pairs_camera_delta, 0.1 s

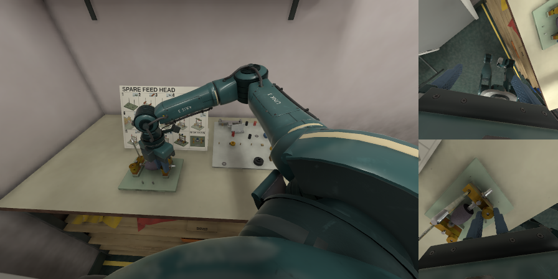R -173 103 520, 0 77 64, 87 32 -38, 24. L -316 127 108, 0 77 64, 74 -43 51, 110. Base. Head -42 40. Camera 1331, 0 -77 -64

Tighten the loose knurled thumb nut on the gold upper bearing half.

R: position x=-1 y=+0 z=+0 rotation rx=+0.0 ry=+8.4 rz=+7.1 grip=-24 | L: position x=+0 y=+0 z=+0 | base forward=+0 left=+0 turn_left=+0.0 | head pan=+0.1 tilt=+0.0
